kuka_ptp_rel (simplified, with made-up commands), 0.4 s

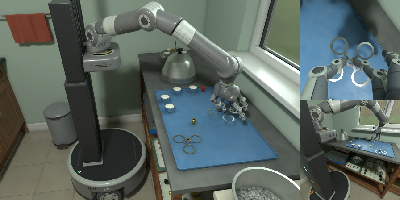R joints 47 65 13 57 -10 72 -28, 665 -400 872, 21 27 -94, 79 -62 0, 15, tips 0 -21 176, 30 95 176, 0 18 178, -30 100 175. Torso joints 779. Base. Camera 178 -1257 1508, 11 84 -54, 99 -14 -2

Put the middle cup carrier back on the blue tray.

PTP_REL {A1 -0.22, A2 4.71, A3 -0.84, A4 -4.03, A5 0.27, A6 -0.77, A7 0.79}
GRIP(0.9)
